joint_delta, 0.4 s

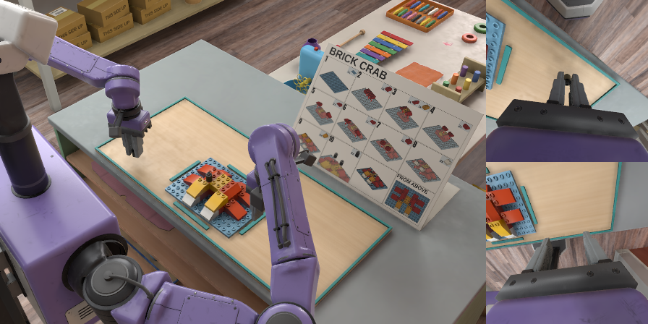R joints 101 66 101 120 -26 -133 -80, 411 -246 140, 0 0 -100, 11 -99 0, 60. L joints 142 61 45 135 81 91 -116, 363 215 52, 0 0 -100, -49 87 0, 14. Torso joints 604. Base. Camera -112 -772 1004, 47 55 -68, 76 -65 0

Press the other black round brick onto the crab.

L439264661338644497561486 B500500500
